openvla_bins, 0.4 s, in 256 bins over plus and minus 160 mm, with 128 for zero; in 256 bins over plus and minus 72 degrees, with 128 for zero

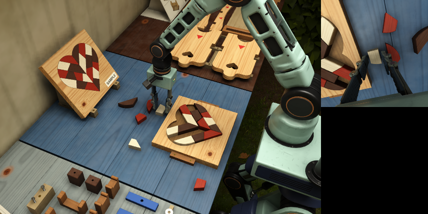R 4 -5 1264, -1 70 71, -91 -30 28, 40. Base. Camera 1735, 1 -70 -71

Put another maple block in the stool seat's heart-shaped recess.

128 129 129 128 128 128 46 128 128 128
